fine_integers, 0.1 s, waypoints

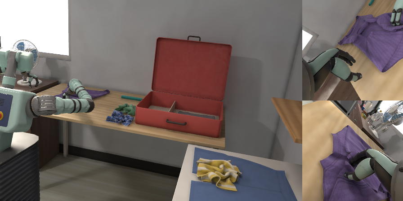R 648 -50 21, 0 0 -100, 42 91 0, 30, tips 13 20 104, 18 63 105, 3 63 106. L 642 224 123, 0 0 -100, -97 25 0, 35, tips 12 -16 104, 18 -63 105, 3 -63 105. Base. Camera -1122 -1122 748, 93 22 -31, 26 -96 8
64776,-5029,2076,-6692,-30661,-18,3030,1251,2005,10440,1760,6336,10502,339,6254,10560,64195,22391,12287,19254,-24798,-14,3512,1229,-1556,10448,1787,-6323,10510,317,-6333,10530,0,0,0

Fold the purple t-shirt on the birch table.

64776,-5029,3576,-6693,-30661,-17,633,1373,3846,9926,1760,5170,10302,339,5556,10337,64192,22308,12312,19304,-24801,40,3525,1239,-1575,10449,1783,-6283,10507,321,-6290,10525,-102,-3,0
